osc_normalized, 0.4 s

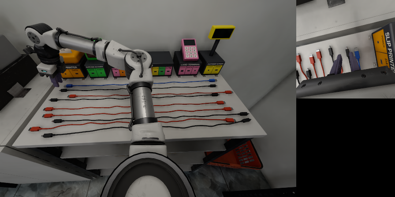R 675 445 66, -4 30 -95, 100 5 -2, 23. Base. Head 0 49. Camera 248 0 429, 66 0 -75, 0 -100 0

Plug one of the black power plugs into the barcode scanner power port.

[0.000, 0.001, -0.009, -0.003, 0.007, 0.002, 0.57, 0.000, 0.000, 0.000, 0.000, 0.000]
